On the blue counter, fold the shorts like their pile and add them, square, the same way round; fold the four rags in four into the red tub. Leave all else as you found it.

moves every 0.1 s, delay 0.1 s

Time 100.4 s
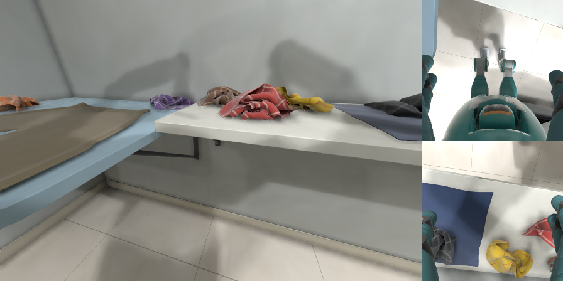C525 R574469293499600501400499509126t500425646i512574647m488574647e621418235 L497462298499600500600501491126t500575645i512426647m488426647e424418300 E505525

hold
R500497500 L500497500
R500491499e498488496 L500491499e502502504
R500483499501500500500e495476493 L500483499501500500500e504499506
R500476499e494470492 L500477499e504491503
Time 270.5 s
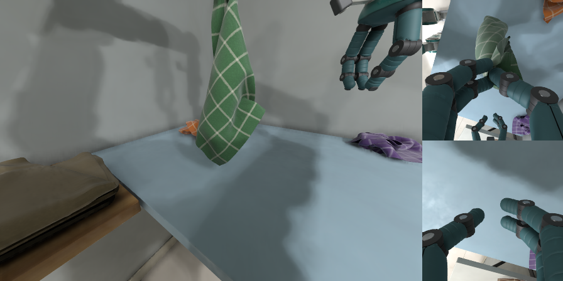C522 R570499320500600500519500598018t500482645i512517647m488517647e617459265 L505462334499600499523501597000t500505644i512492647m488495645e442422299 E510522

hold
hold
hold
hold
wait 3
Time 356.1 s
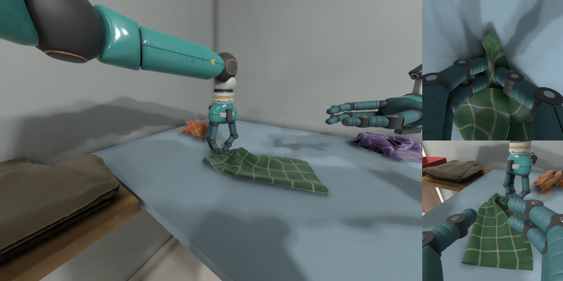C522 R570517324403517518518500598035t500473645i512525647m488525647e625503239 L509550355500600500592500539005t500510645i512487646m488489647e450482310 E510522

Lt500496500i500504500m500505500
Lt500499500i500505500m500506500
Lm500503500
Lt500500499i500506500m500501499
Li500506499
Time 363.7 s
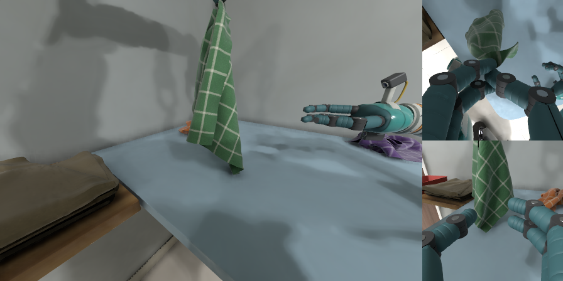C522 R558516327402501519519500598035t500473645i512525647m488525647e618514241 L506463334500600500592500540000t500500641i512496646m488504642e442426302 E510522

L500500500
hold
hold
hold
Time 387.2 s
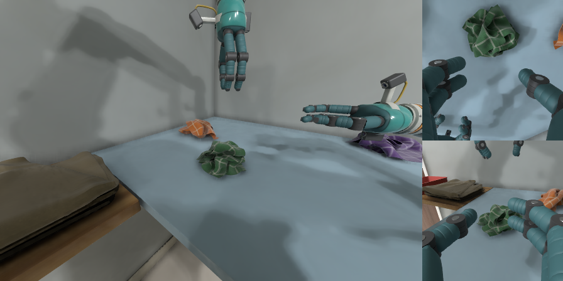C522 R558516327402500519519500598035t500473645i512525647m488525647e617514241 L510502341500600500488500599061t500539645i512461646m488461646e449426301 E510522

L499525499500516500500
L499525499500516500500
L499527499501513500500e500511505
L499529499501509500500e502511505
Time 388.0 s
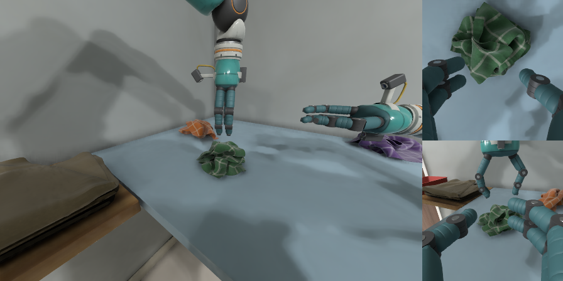C522 R558517327402500519519500598035t500473645i512525647m488525647e617515241 L509528340499600500519500598062t500540645i512461646m488461646e450438307 E510522

L500509500e501504501
Le500501500
hold
hold
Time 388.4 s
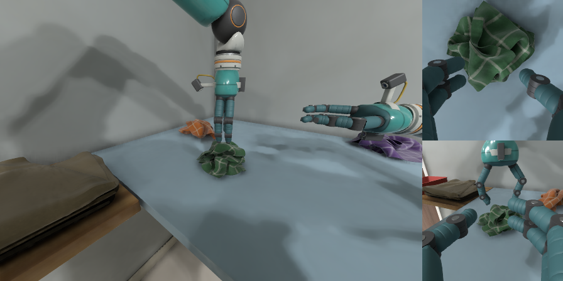C522 R558516327402500519519500598035t500473645i512525647m488525647e617514241 L509531340499600500518500598062t500540645i512461646m488461646e451440307 E510522

L499503498t500496500i500504500m500504500
L499505495t500495500i500505500m500505500
L499508493t500495500
L499510492500500499500t500495500i500505500m500505500
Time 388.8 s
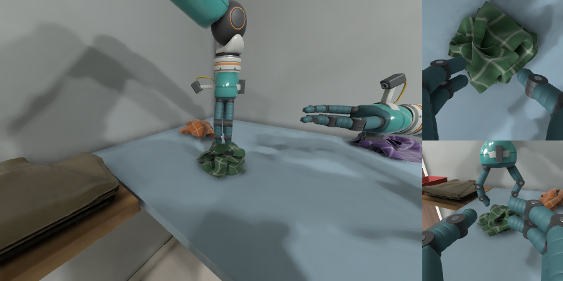C522 R558517327402500519519500598035t500473645i512525647m488525647e617514241 L509533339499600500518500598055t500536645i512464646m488464646e451440307 E510522

L499512493t500497500i500502500m500502500
L499513495t500488498i500509499m500509499
L500514497t500496500i500503500m500503500
L500514499t500489498i500509499m500509499
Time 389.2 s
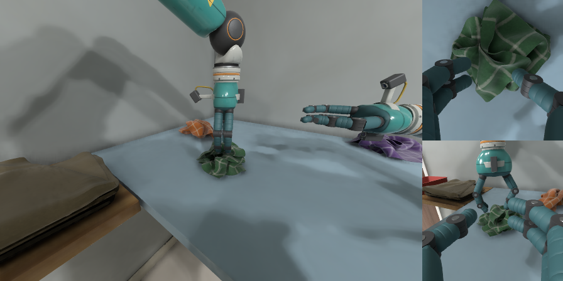C522 R558517327402500519519500598035t500473645i512525647m488525647e617514241 L509538336500600500518500598041t500528645i512470646m488470646e450442308 E510522

L500511500t500505501i500498501m500498501
L500508500
hold
Li500498500m500498500
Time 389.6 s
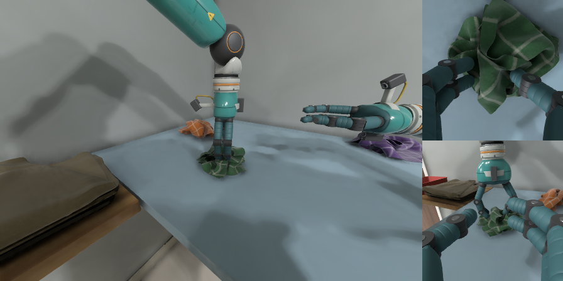C522 R558517327402500519519500598035t500473645i512525647m488525647e617514241 L509542336500600500518500598043t500530645i512470647m488470647e451444309 E510522

L500500501
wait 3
Lt500495500i500505500m500505500
hold
Lt500495500i500505500m500505500
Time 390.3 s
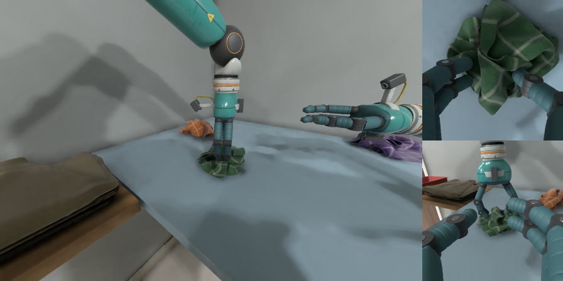C522 R558517327402500519519500598035t500473645i512525647m488525647e617514241 L509542336500600500518500598044t500531646i512470647m488470647e451445309 E510522

Lt500495500i500505500m500505500
Lt500495500i500505500m500505500
Lt500495500i500505500m500505500
Lt500495500i500505500m500505500
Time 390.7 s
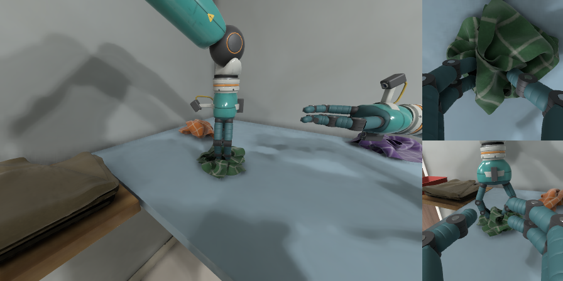C522 R558517327402500519519500598035t500473645i512525647m488525647e617514241 L509542336500600500518500598031t500524646i512476647m488476647e451445309 E510522

Lt500495500i500505500m500505500
Lt500495500i500505500m500505500
Lt500495500i500505500m500505500
Lt500495500i500505500m500505500
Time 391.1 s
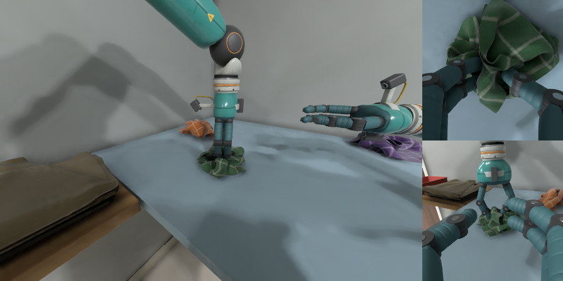C522 R558517327402500519519500598035t500473645i512525647m488525647e617514241 L509542336500600500518500598020t500519646i512482647m488482647e451445309 E510522

Lt500495500i500505500m500505500
Lt500495500i500505500m500505500
Lt500495500i500505500m500505500
Lt500495500i500505500m500506500
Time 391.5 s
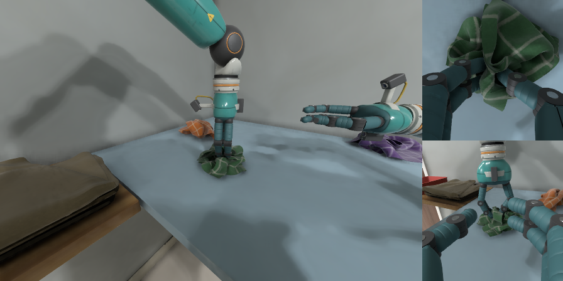C522 R558517327402500519519500598035t500473645i512525647m488525647e617514241 L509542336500600500518500598007t500512646i512488647m488488647e451445309 E510522

Lt500495500i500506500m500506500
Lt500495500i500506500m500506500
Lt500494500i500506500m500506500
Lt500494499i500507499m500507499
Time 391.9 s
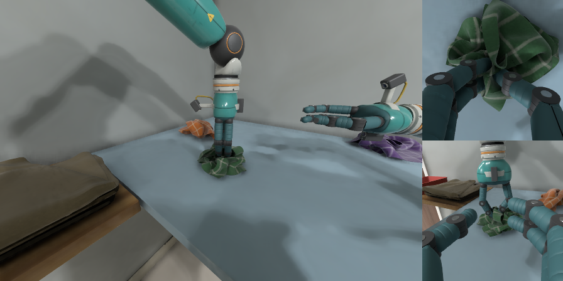C522 R558517327402500519519500598035t500473645i512525647m488525647e617514241 L509542336500600500518500598000t500508646i512493647m488493647e451445309 E510522

Lt500494498i500505498m500506498
Lt500482491i500515493m500515493
Lt500472483i500523488m500523488
Lt500469479i500526485m500526485
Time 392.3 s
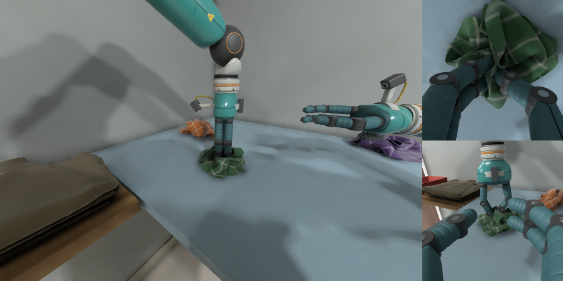C522 R558517327402500519519500598035t500473645i512525647m488525647e617514241 L509542336500600500518500598000t500507647i512494648m488494648e451445309 E510522

hold
Lt500470480
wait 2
L500492500
L500483500
L500473500
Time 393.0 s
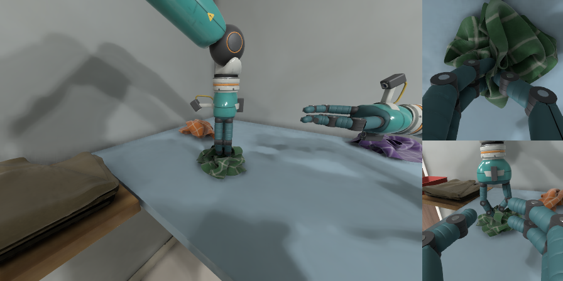C522 R558517327402500519519500598035t500473645i512525647m488525647e617515241 L509541336500600500518500598000t500506646i512495647m488495648e451444308 E510522

L499467501
L499463501
L500463501
L500464501e497482493
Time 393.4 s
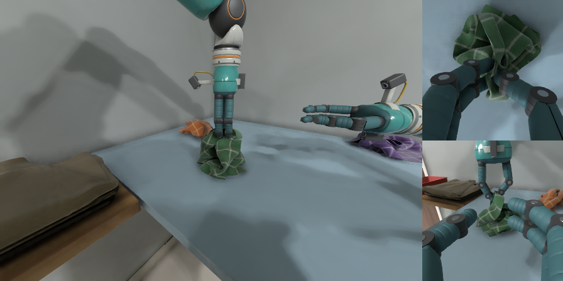C522 R558517327402500519519500598035t500473645i512525647m488525647e617514241 L508527337500600500518500598000t500506646i512495647m488495648e448437306 E510522

L500464501e498481492
L500463501
L500463501
L500464501
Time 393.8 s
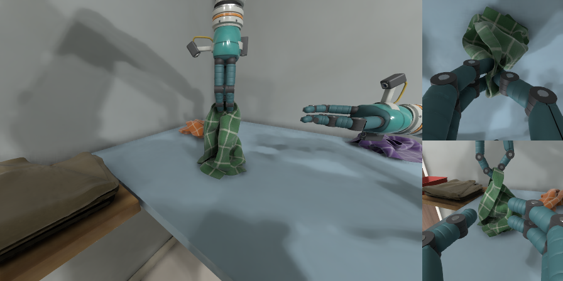C522 R558517327402500519519500598035t500473645i512525647m488525647e617514241 L508511337500600500518500598000t500506646i512495647m488495648e446429303 E510522

L500463501
L500464500
L500464501
L500464501
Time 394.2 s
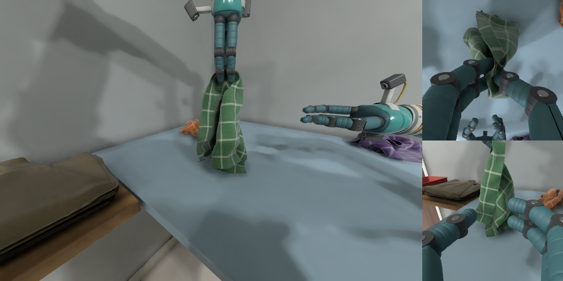C522 R558517327402500519519500598035t500473645i512525647m488525647e617515241 L508495337500600500518500598000t500506646i512495647m488495648e445423300 E510522

L500464501
L500464501
L500463501
L499464501e507489492
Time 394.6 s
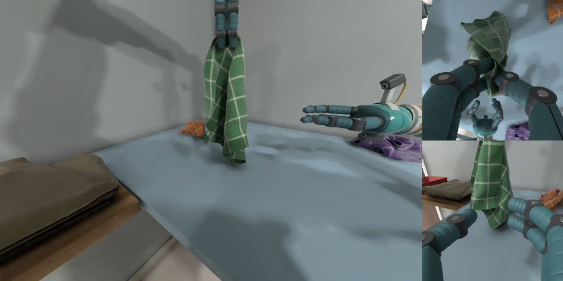C522 R558517327402500519519500598035t500473645i512525647m488525647e617515241 L508478338501600500518500598000t500506646i512495647m488495648e446418297 E510522

L500465501e510489491
L500472501
R500500500 L500480500
L500489500
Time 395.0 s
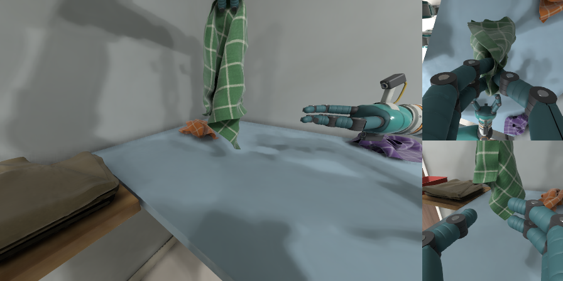C522 R558517327402500519519500598035t500473645i512525647m488525647e617515241 L508464338500600500518500598000t500506646i512495647m488495648e449414294 E510522

hold
hold
hold
hold
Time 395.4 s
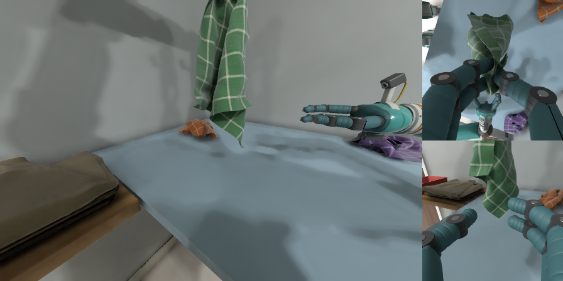C522 R558516327402500519519500598035t500473645i512525647m488525647e617514241 L508461338500600500518500598000t500506646i512495647m488495648e450413293 E510522

hold
hold
hold
hold
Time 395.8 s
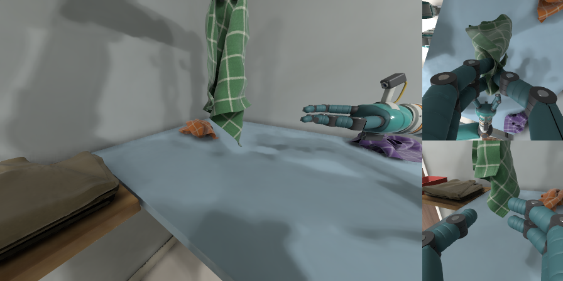C522 R558517327402500519519500598035t500473645i512525647m488525647e617514241 L508461338500600500518500598000t500506646i512495647m488495648e450413293 E510522

hold
hold
hold
hold
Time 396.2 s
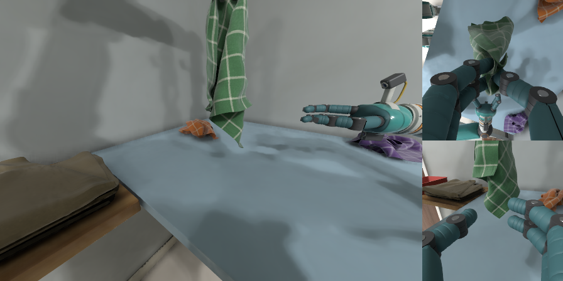C522 R558517327402500519519500598035t500473645i512525647m488525647e617514241 L508461338500600500518500598000t500506646i512495647m488495648e450413293 E510522

hold
hold
hold
hold
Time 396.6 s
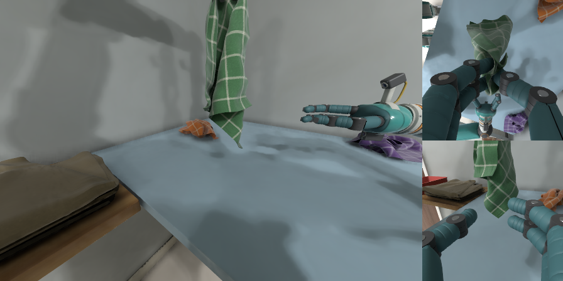C522 R558517327402500519519500598035t500473645i512525647m488525647e617514241 L508461338500600500518500598000t500506646i512495647m488495648e450413293 E510522

hold
hold
hold
hold
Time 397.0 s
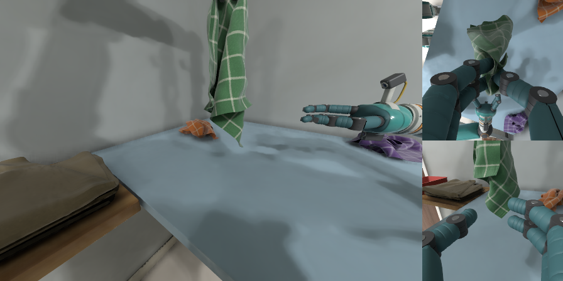C522 R558517327402500519519500598035t500473645i512525647m488525647e617514241 L508461338500600500518500598000t500506646i512495647m488495648e450413293 E510522

hold
hold
hold
Ri500501500m500501500
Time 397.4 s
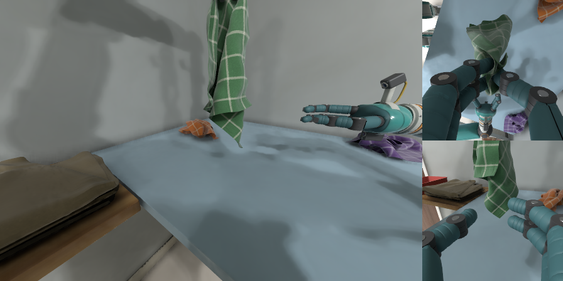C522 R558517327402500519519500598035t500473645i512525647m488525647e617514241 L508461338500600500518500598000t500506646i512495647m488495648e450413293 E510522

Rt500490504i500510503m500510503
Rt500476505i500526504m500526504
Rt500462502i500535502m500536502
Rt500460497i500535498m500535498
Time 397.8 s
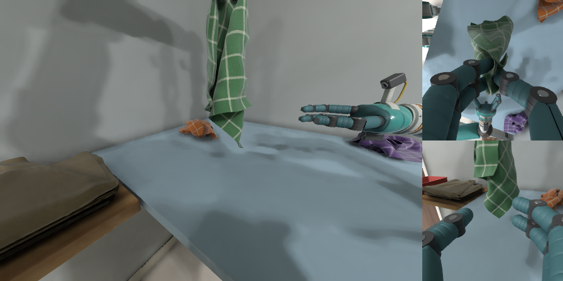C522 R558517327402500519519500598054t500464649i512535650m488535650e617514241 L508461338500600500518500598000t500506646i512495647m488495648e450413293 E510522

Rt500474496i500526496m500526496
Rt500487496i500515496
Ri500507498m500507498
hold
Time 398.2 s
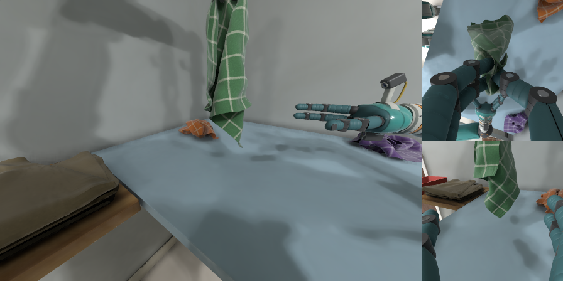C522 R558517327402500519519500598126t500426647i512571648m488571648e617514241 L508461338500600500518500598000t500506646i512495647m488495648e450413293 E510522

hold
hold
hold
hold
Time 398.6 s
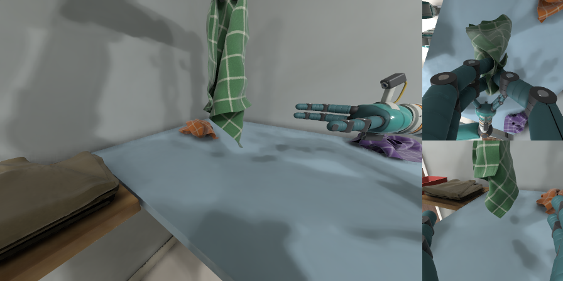C522 R558517327402500519519500598126t500425645i512574647m488574647e617514241 L508461338500600500518500598000t500506646i512495647m488495648e450413293 E510522

hold
R498499500t500503500i500498500m500498500 L500500501500503500500
R496498500t500512500i500489500m500490500 L500500502500506500500
R494498501t500512500i500488500m500489500 L501500504500509500500
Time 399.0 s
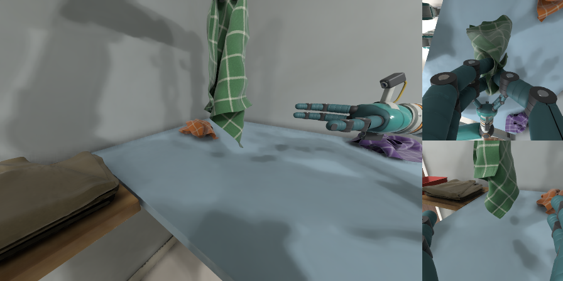C522 R557516327402500519519500598124t500429646i512570647m488570647e617514241 L508461339500600500522500597000t500506646i512495647m488495648e450414293 E510522

R492498501t500511500i500489500m500490500 L501500505500511500500
R492497501t500508499i500490499m500490499 L501500504500512500500
R492497500t500506500i500489500m500490500 L501500504500512500500
R491497500t500505500i500489500m500489500 L501500504500512500500
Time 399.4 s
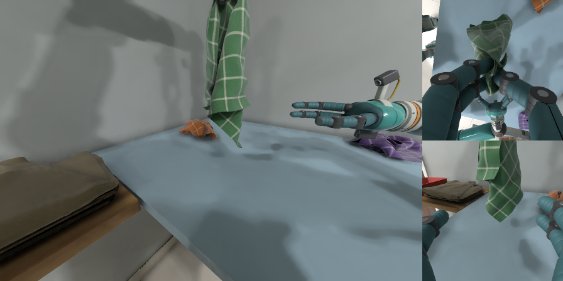C522 R554515327402500519519500598100t500441645i512557647m488558647e617515241 L509461341500600500537500593000t500506646i512495647m488495648e451415294 E510522

R491497501t500506500i500488500m500489500 L501500505500513500500i500524486
R492497501t500507500i500489500m500489500 L501500505500513500500
R492497501t500508500i500488500m500489500 L501500505500512500500
R492497501t500508500i500488500m500489500 L501500504500512500500
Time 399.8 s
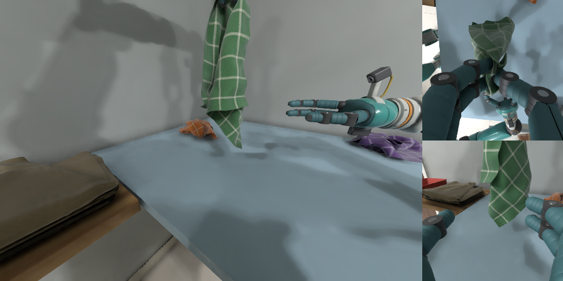C522 R550514327402500519519500598079t500448646i512544647m488545647e616515242 L509461343500600499554500584000t500506646i512496647m488495648e453417295 E510522

R492497500t500509500i500488500m500488500 L501500504500512500500
R492497500t500509500i500488500m500488500 L501500505501512500500
R491497501t500509500i500495500m500488500 L501500505501512500500
R491497501t500511500i500495500m500494500e499497503 L501500504500512500500
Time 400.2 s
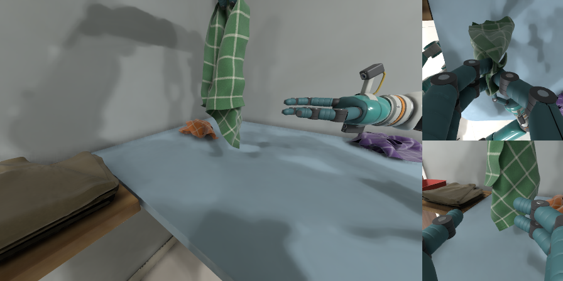C522 R546512328402500519519500598056t500458646i512530647m488531647e616515243 L510461345500600500569500572000t500505646i512496647m488495648e455419296 E510522

R492497501t500512500i500496500m500495500 L501500505500512500500
R493497501t500511500 L501500505500512500500
R492498500t500506498i500493498m500493498 L501501504500512500500
R491496501t500503500i500499500m500499500 L501499504500512500500
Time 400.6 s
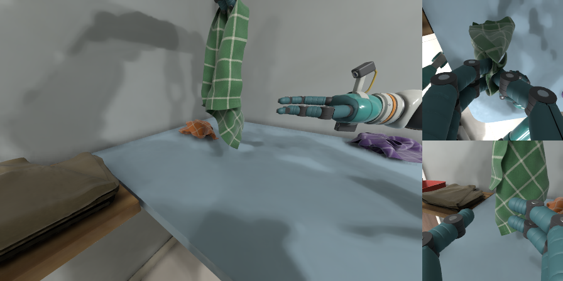C522 R543512328402500519519500598037t500471646i512526647m488525647e615515244 L510461347500600499581500558000t500505646i512496647m488495648e457421297 E510522

R491496501t500502500 L500500505500512500500
R492497501 L501501505500513500500
R492497501 L501500505500513500500
R491497500m500501500 L501499504501512500500
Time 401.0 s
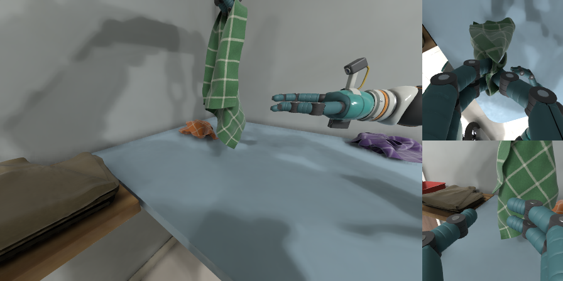C522 R539510329402500518518500598034t500474645i512525647m488524647e614515245 L510461349500600499591500541000t500505646i512496647m488495648e460423298 E510522

R492497500 L501500504501511500500
R494498501 L501500504500509500500
R496499501 L501500503500507500500
R498499500 L500500501500504500500
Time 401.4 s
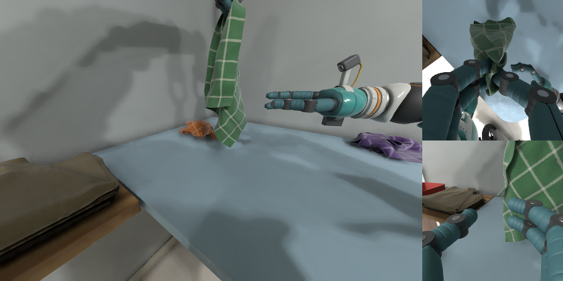C522 R536509329402500518518500598034t500474645i512525647m488525647e613516246 L511461351500600500596500527000t500505646i512496647m488495648e463424298 E510522

hold
hold
R500500500
hold
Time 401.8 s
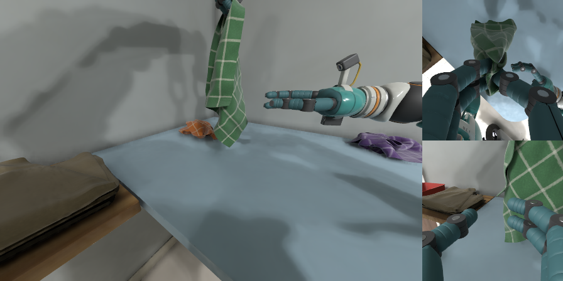C522 R535509329402500519519500598034t500474645i512525647m488525647e613516246 L511461351500600500597500525000t500505646i512496647m488495648e463425298 E510522

hold
hold
hold
hold
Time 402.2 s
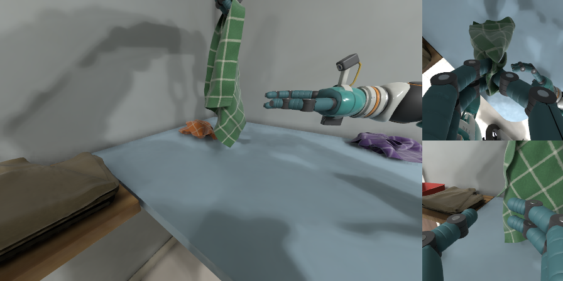C522 R535509329402500519519500598034t500474645i512525647m488525647e613516246 L511461351500600500597500525000t500505646i512496647m488495648e463425298 E510522

hold
hold
hold
hold
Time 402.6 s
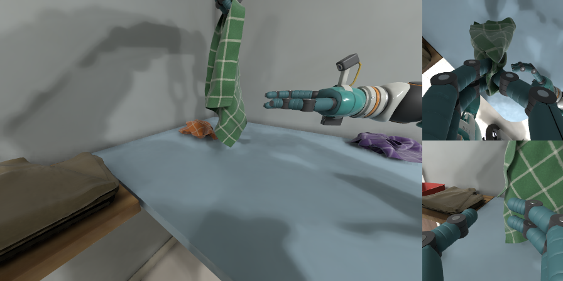C522 R535509329402500519519500598034t500474645i512525647m488525647e613516246 L511461351500600500597500525000t500505646i512496647m488495648e463425298 E510522

hold
hold
hold
hold
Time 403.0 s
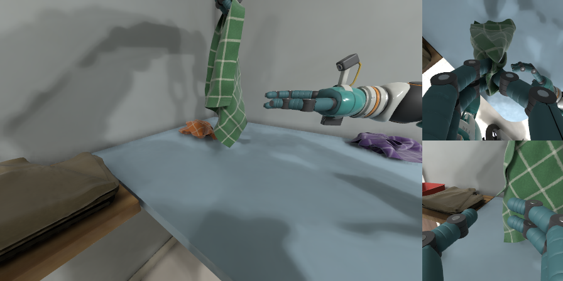C522 R535509329402500519519500598034t500474645i512525647m488525647e613516246 L511461351500600500597500525000t500505646i512496647m488495648e463425298 E510522

hold
hold
hold
R497501501497500501500t500502500i500497500m500497500
R493502501493500502500t500503499i500497499m500497499
